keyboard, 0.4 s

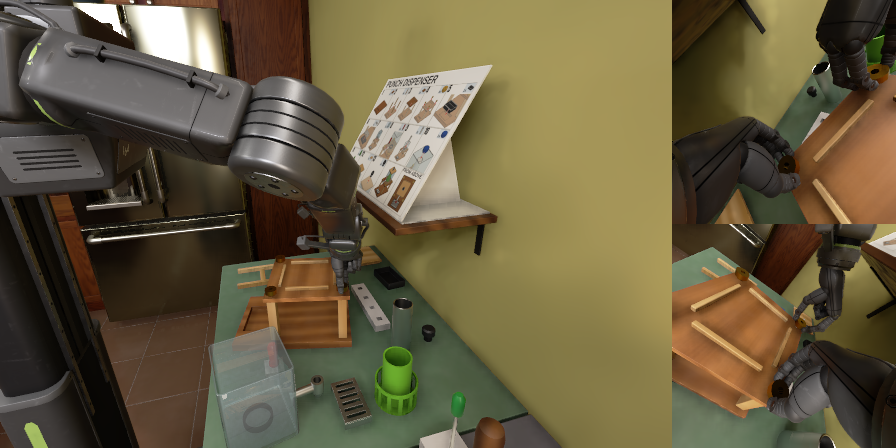R 4 392 641, 0 100 -9, 9 9 99, 18, tips 13 21 104, 20 52 105, 5 52 105, -8 36 47, -18 35 42. L 1 392 796, -7 100 -2, -99 -7 11, 19, tips 12 -22 104, 20 -52 105, 5 -54 105, -8 -36 47, -18 -35 43. Base. Camera 549, -1 36 93, 100 2 0

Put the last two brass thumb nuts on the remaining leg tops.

R> d1 e24 x15 L> r1 i1 e19 x15 thumb 0 -1 0 index 0 1 0
